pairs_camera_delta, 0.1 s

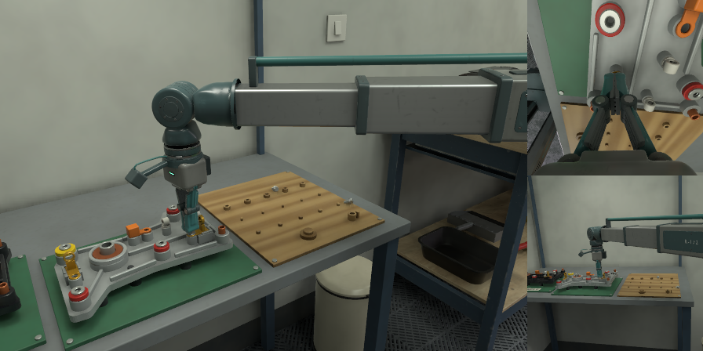R -139 90 792, 2 92 39, -68 -27 68, 0. Base. Camera 464, -1 -92 -38

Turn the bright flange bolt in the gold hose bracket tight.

position x=-1 y=+0 z=+0 rotation rx=-1.1 ry=-36.4 rz=-15.2 | base forward=+0 left=+0 turn_left=+0.0
